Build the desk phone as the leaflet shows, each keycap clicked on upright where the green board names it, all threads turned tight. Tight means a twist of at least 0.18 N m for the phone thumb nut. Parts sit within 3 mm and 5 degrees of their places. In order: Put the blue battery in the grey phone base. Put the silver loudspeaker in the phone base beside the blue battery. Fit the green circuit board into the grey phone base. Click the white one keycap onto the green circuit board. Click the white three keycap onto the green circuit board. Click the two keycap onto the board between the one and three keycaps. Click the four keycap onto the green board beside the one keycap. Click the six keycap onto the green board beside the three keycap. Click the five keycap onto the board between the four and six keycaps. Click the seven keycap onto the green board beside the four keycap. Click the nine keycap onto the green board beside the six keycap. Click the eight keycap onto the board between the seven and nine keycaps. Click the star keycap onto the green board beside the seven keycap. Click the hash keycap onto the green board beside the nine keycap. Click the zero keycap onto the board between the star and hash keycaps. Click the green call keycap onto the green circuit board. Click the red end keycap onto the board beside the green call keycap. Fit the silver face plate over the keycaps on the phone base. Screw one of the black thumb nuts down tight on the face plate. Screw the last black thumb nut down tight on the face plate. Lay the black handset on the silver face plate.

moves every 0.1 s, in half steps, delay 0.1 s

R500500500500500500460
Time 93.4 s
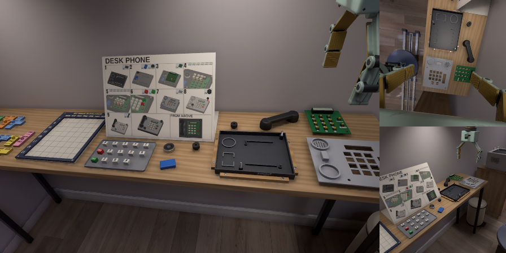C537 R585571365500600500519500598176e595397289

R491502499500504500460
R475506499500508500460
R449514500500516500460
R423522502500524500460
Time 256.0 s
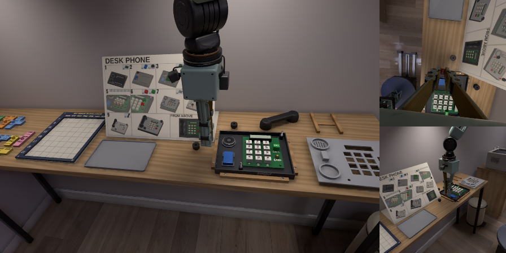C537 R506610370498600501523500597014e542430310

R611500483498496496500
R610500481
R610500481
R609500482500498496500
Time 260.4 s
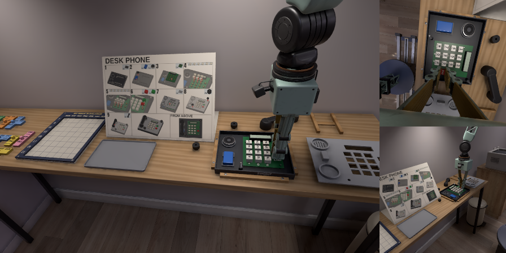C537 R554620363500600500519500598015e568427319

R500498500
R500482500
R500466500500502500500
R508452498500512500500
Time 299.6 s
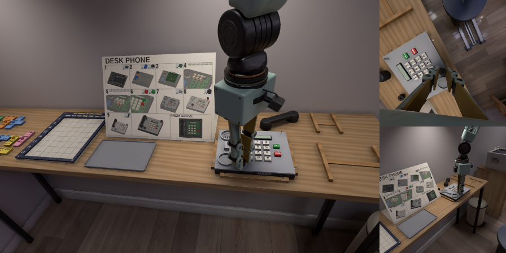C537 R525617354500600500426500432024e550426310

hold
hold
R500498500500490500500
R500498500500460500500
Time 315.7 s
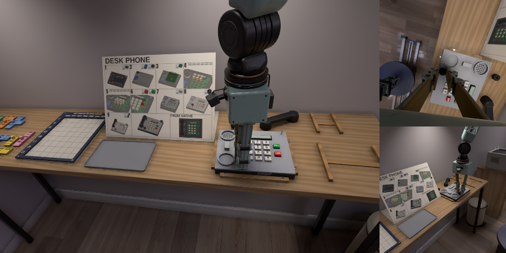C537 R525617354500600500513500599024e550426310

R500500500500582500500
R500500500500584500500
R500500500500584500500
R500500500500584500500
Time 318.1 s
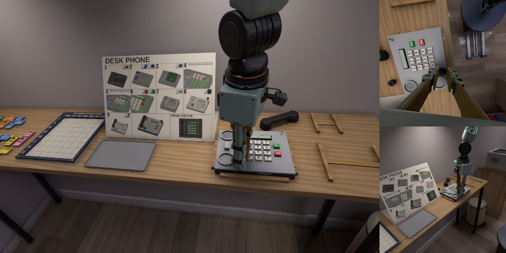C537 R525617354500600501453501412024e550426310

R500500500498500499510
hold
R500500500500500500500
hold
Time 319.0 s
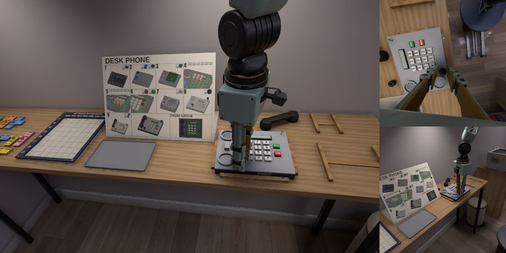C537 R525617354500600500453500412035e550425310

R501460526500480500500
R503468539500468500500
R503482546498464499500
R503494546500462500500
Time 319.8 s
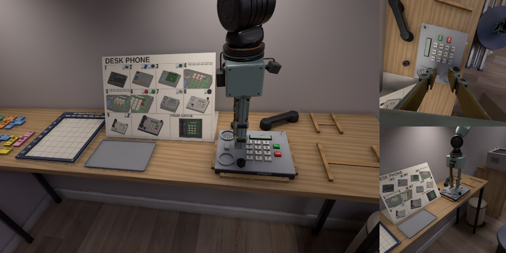C537 R526609369500600499493499400038e555425312

R506498545502462501500
R504500549502462501500
R502502548502462501500
R502500548503462499500
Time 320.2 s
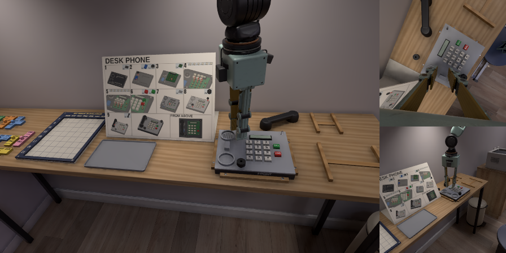C537 R527609379500600499521499402038e556429316

R505500547503462499500
R503502546502464501500
R503500546502464501500
R502500548502462501500
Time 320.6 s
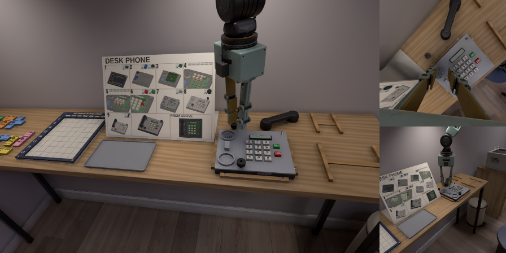C537 R528609389500600499547499412038e557433321

R502500548502462501500
R503502546503462499500
R503504546503462499500
R503514543502464501500
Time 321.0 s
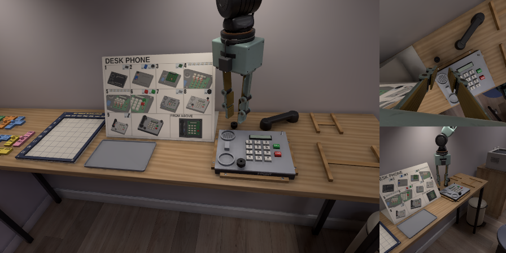C537 R528609399500600499570499429038e558437325

R504536541502468501500
R503548532502476501500
R500542516
R500528504504498500500
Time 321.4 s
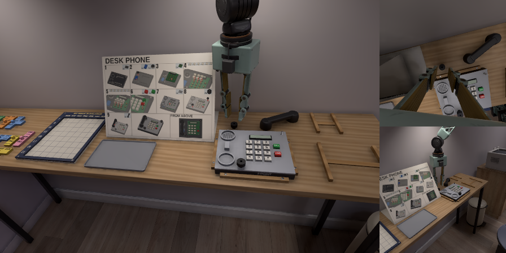C537 R529615407500600498585499447038e559446331

hold
R501506498
R500500500
R500500500500500500500
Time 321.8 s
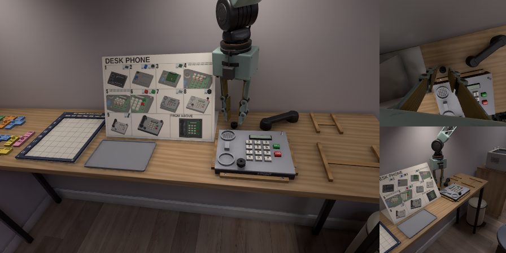C537 R529619408500600500585500448038e558448333

hold
hold
R498514499
R498526499
R499530502
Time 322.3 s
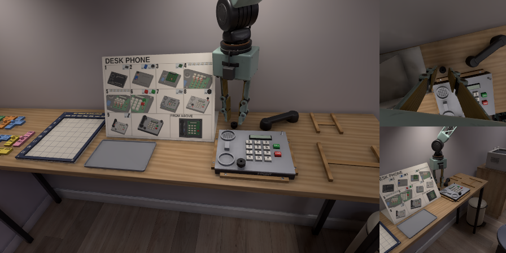C537 R529619407500600500585500448038e558448333

R499520502
R500508500
hold
hold
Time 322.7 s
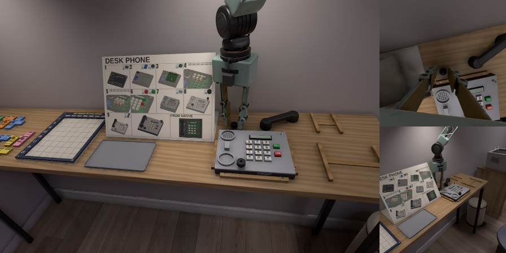C537 R529624408500600500585500448038e557451335

R500500500500500500475
hold
hold
hold
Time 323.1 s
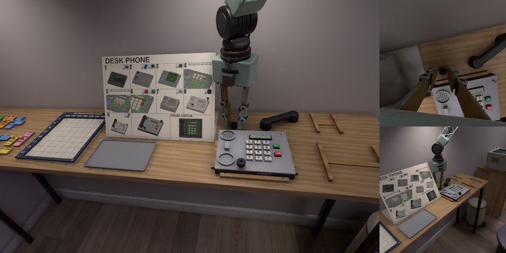C537 R529624407500600500585500448030e557451335

hold
hold
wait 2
R500486500
R500466500
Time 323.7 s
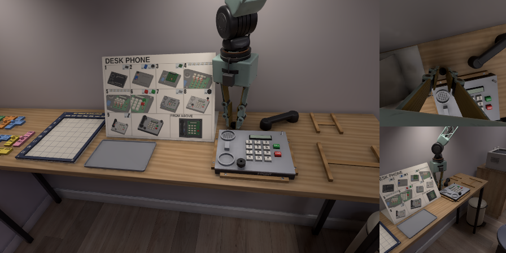C537 R529624407500600500585500448024e557451335

R504440498500494500500
R507430495500488500500
R518444489498478499500
R523468484498468499500
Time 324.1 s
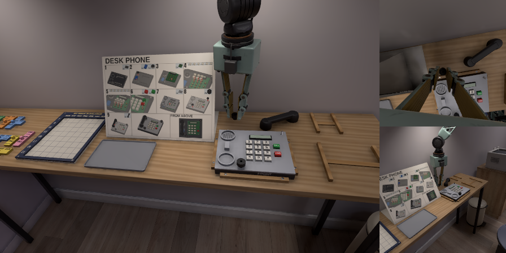C537 R530612407500600501589501453024e559444330

R526488483498464499500
R528492484498462499500
R528498484498462499500
R525500485498464499500
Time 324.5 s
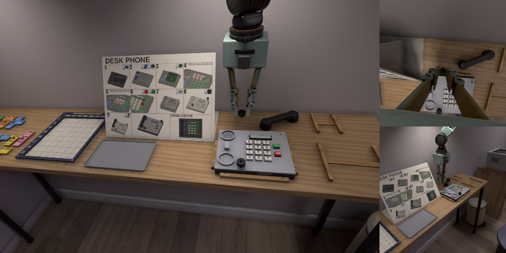C537 R536609403500600501598500479024e563438327

R525500485498464499500
R525498485498464499500
R526500483498464499500
R527500481498462499500
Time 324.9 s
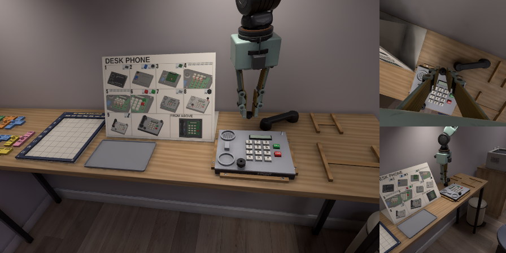C537 R541609400500600500600500506024e566435326

R528500484498462499500
R528500484498464499500
R525500485500464500500
R524500482501464498500
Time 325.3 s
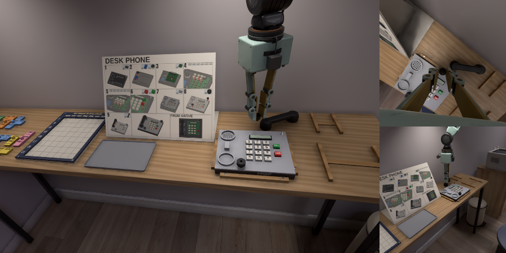C537 R547609396500600500594500533024e569433325

R526500483499464497500
R528500484498462499500
R528500484498462499500
R526500483500464500500
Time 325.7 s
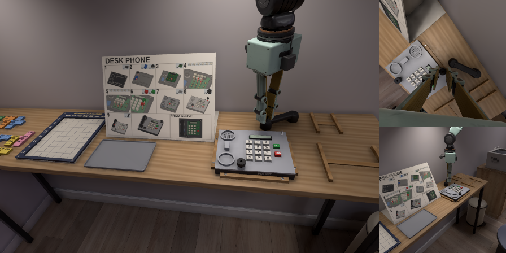C537 R552609393500600500582500558024e572431324

R524500482500464500500
R525500485498464499500
R526498483498464499500
R528500484498462499500
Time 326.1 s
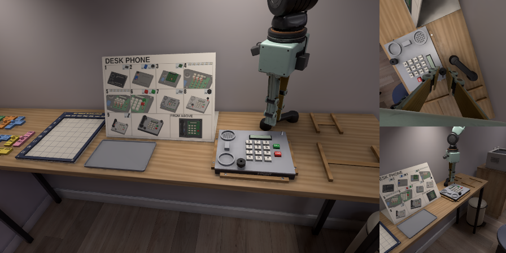C537 R558609389500600500563500578024e575428323

R528504484500462500500
R525510485498464499500
R520516486499472497500
R514518492499480497500
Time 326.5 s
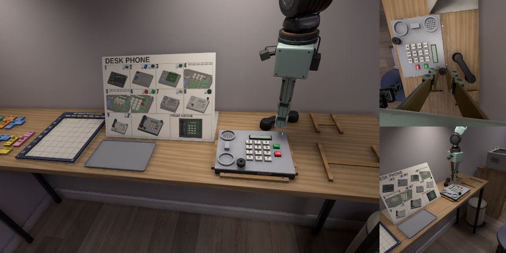C537 R563610386500600500540500592024e579427323

R507514495
R501506498500498500500
R500500500
R500498500
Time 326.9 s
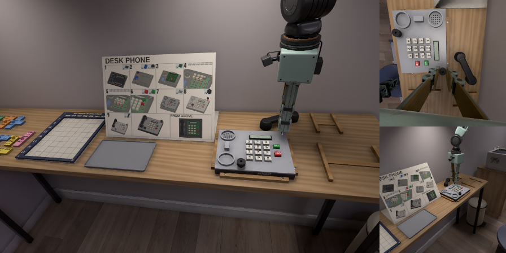C537 R564612385500600500534500594024e579428324

hold
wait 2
R500500500500498500500
hold
hold
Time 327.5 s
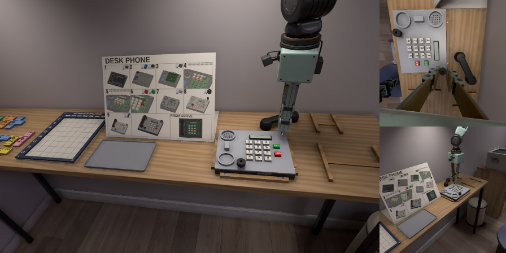C537 R564612385500600500534500594024e579428324

R500504500
R500506500502500501500
R500508500
R500506500
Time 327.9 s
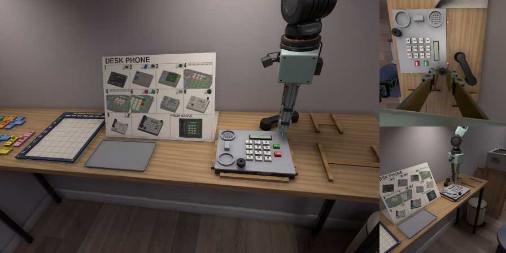C537 R564613385500600500534500594024e579428324

R502508501
R502512501
R500512500
R499510502
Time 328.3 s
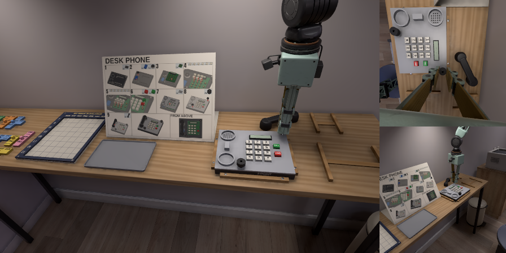C537 R565615385500600500534500594024e579429325

R500506500
hold
hold
R500502500500534500500
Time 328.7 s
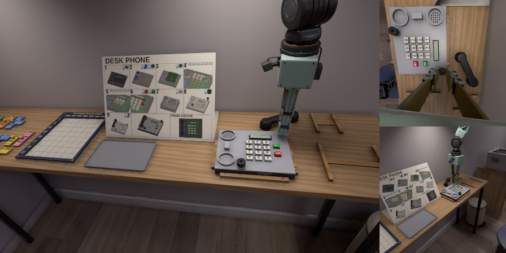C537 R565616385500600500534500594024e579430326

R500502500500566500500
R500502500500580500500
R500502500500580500500
R500502500500582500500
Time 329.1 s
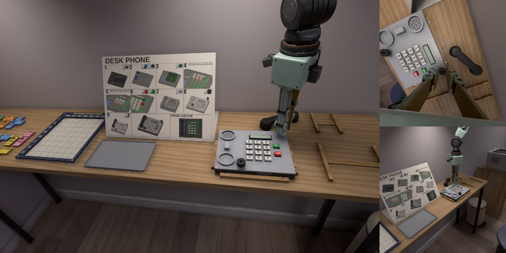C537 R565616385500600500572500570024e578430326

R500502500500582500500
R500502500500582500500
R500502500502582501500
R500502500502582501500
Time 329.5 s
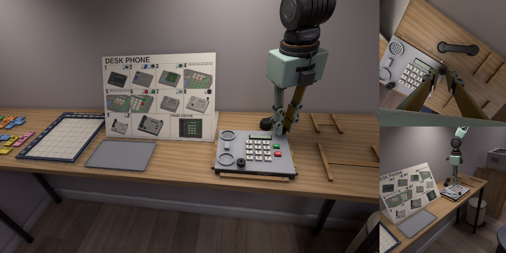C537 R564616385501600500599499516024e578430326

R500502500500584500500
R500502500499584502500
R500502500499584502500
R500502500500584500500
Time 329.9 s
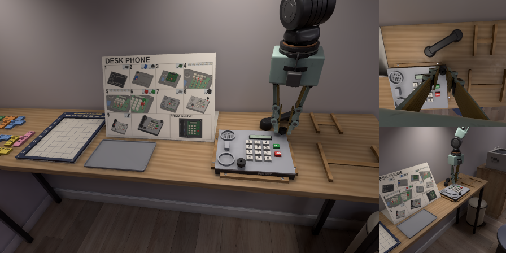C537 R564616385500600500590500456024e578430326

R500502500500584500500
R500502500502584501500
R500502500500584500500
R500502500500584500500
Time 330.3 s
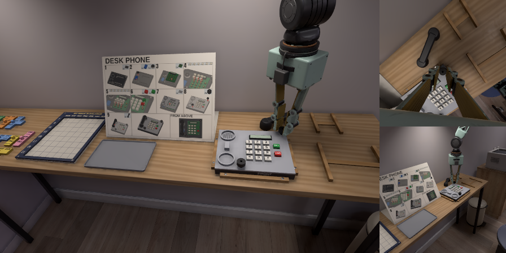C537 R564616385501600500547500412024e578430326

R500502500502584501500
R500502500502584501500
R500502500499584502500
R500502500499584502500
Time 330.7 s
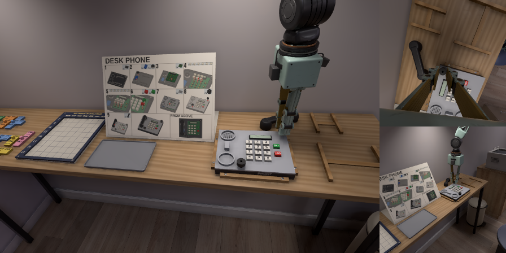C537 R564616385501600500487500401024e578431326

R500502500500584500500
R500502500500584500500
R500502500500584500500
R500502500500582500500
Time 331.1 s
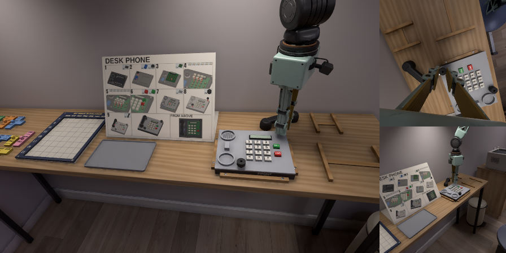C537 R564616385500600500432500427024e578431326

R500502500500560500500
hold
R498502499500506500500
hold
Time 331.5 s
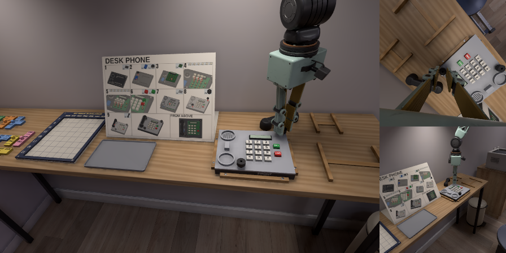C537 R564616385500600500411500454024e579431326

hold
R500502500500498500510
hold
hold
hold
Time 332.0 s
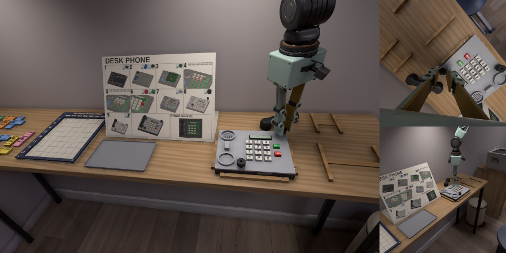C537 R564616385500600500411500454029e578431326

hold
R500498500500476500500
R500500500500444500500
R500500500500422500500
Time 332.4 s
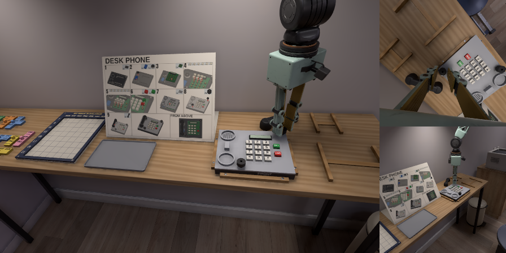C537 R564616385500600500414500449034e578431326

R500500500500416500500
R500500500500418500500
R500500500500418500500
R500500500500418500500
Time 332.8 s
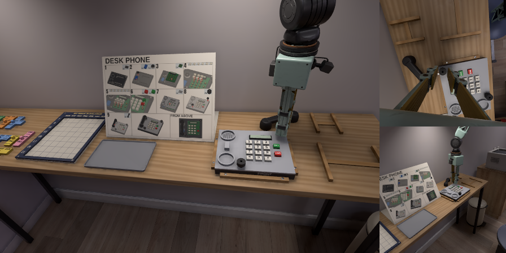C537 R564616385500600500457500410034e578431326

R500500500500418500500
R500500500500418500500
R500500500500418500500
R500498500500418500500
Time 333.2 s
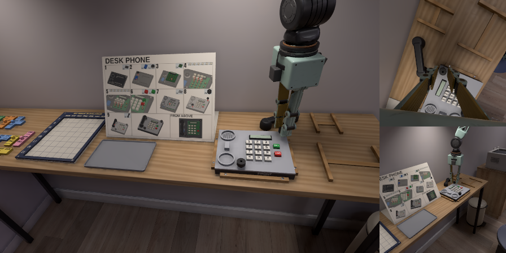C537 R564616385500600500516500401034e578431326

R500500500500418500500
R500500500500418500500
R500500500500418500500
R500500500500418500500
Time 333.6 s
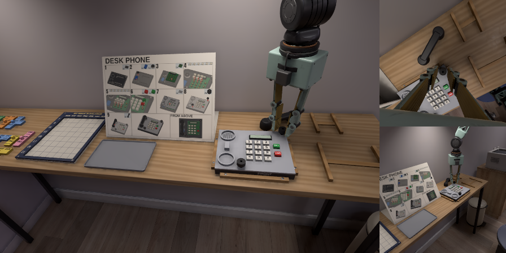C537 R564616385500600500570500428034e578431326

R500500500500418500500
R500500500500418500500
R500500500501416498500
R500500500501418498500
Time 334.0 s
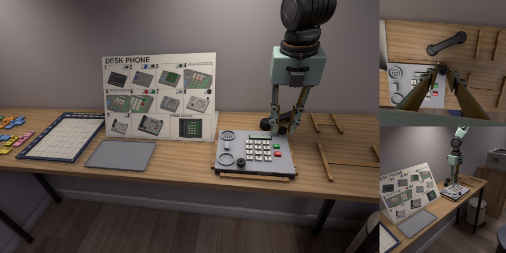C537 R564616385500600500598500481034e579430326

R501500498500418500500
R500500500500418500500
R500500500500418500500
R500500500500418500500
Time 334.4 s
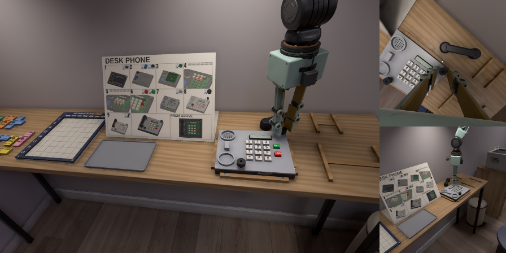C537 R564616385500600501591500541034e579430326

R502500501500418500500
R500500500500418500500
R500500500501418498500
R500500500501418498500
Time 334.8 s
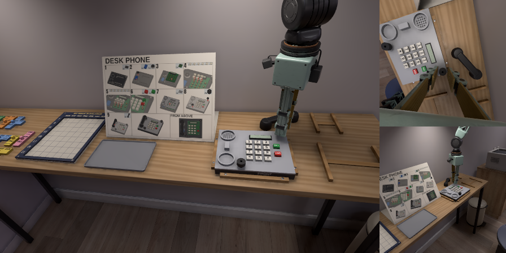C537 R564616385499600500551500586034e579430326

R500500500500418500500
R500500500500418500500
R500500500500418500500
R500500500500418500500
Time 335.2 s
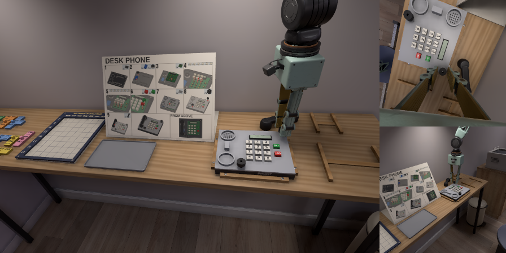C537 R564616385500600500493500600034e579430326

R500500500500418500500
R500500500500418500500
R500500500500418500500
R500500500500418500500
